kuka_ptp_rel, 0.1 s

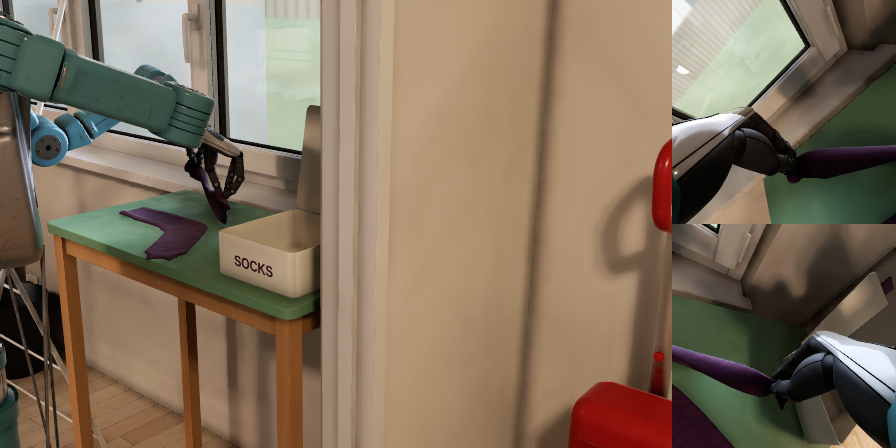R joints 75 2 -84 81 31 -102 105, 530 0 117, 1 0 -100, 86 -52 1, 0, tips 14 37 125, 20 50 125, 4 51 125. L joints 41 13 -2 85 4 -82 14, 615 315 116, 1 0 -100, -97 -24 -1, 0, tips 13 -38 126, 20 -51 126, 4 -49 126. Torso joints 311. Base. Camera -186 -1438 522, 54 79 -29, 82 -57 0

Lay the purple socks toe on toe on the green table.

R: PTP_REL {A1 -0.52, A2 1.50, A3 -0.02, A4 4.30, A5 -0.02, A6 -1.99, A7 1.18}
L: PTP_REL {A1 -2.52, A2 0.57, A3 -0.25, A4 4.94, A5 -0.08, A6 -2.58, A7 1.75}
